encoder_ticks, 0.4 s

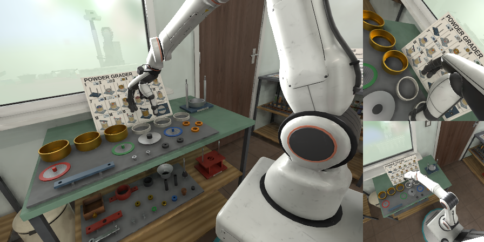R joints 4 16 103 9 31 -38, 698 2 116, 0 -5 -100, 98 22 -2, 114, tips 21 -1 176, 34 134 178, 9 134 178, -14 57 94, -30 55 84. Torso joints 405. Base. Camera 56 403 392, 63 -64 -43, -73 -68 -6
2092,2231,3217,2147,2398,1620,114,21,-1,176,34,134,178,9,134,178,-14,57,94,-30,55,84,405,0,0,2048

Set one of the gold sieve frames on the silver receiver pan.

2001,2301,3139,2116,2394,1713,114,21,-1,176,34,134,178,9,134,178,-14,57,94,-30,55,84,405,0,0,2048
